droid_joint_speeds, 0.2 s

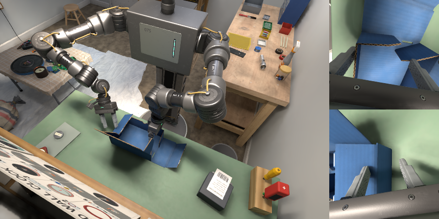R joints 85 37 -112 124 -34 -40 -29, 494 -113 91, 47 42 -78, 20 -91 -38, 59. L joints 93 15 -114 120 -71 -20 103, 443 123 68, 20 1 -98, 98 -2 20, 103. Torso joints 768. Base. Camera 879 313 922, -58 -20 -79, -39 92 5

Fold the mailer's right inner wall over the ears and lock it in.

[0.26, -0.72, -0.24, -0.07, -0.91, -0.31, 1.31, 0.46, 0.01, -0.01, 0.00, 0.00, -0.01, 0.01, 0.01, 0.07, -0.002, 0.000, 0.000, 0.00]
